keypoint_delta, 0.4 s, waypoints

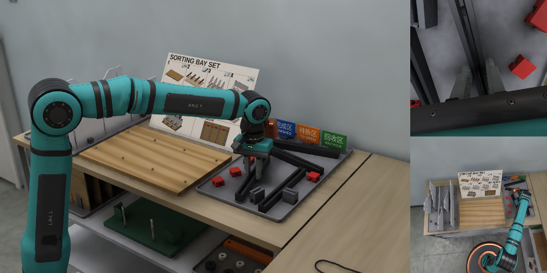R 109 790 1334, 0 100 0, -90 0 43, 23. Base. Camera 827, -2 44 90, 100 5 0

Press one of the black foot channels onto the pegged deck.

R499455500479501510521501490 B500500500
